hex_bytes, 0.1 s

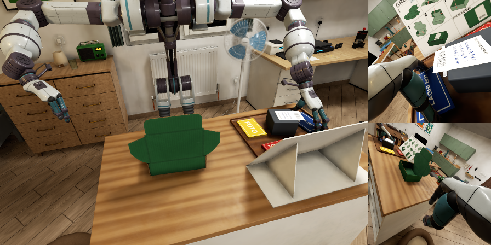R -532 443 710, 14 99 -8, 77 -16 -61, 24, tips 21 27 153, 22 89 154, 8 55 93. L 580 623 846, 1 100 -3, -34 3 94, 119, tips 21 26 145, 30 -139 149, 6 -141 149. Base. Camera 640, -3 57 82, 100 5 0

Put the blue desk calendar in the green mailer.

800800800800800800CCB80080080080080080080080080080A8107B37DB8127FF000800800800800800800800800800800800800
